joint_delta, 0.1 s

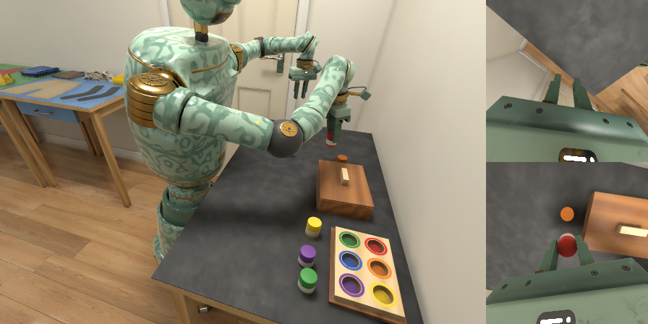R joints 86 -6 -63 77 108 -135 97, 529 87 927, 15 8 -99, 43 -90 0, 33. L joints 96 88 -72 127 139 -123 23, 375 396 949, -1 0 -100, -86 -51 1, 24. Torso joints 229. Base. Camera 464 -676 1298, -26 79 -56, 95 32 1

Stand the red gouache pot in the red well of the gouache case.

R494550511531521476519495 L500500500500499500500500 B500500500
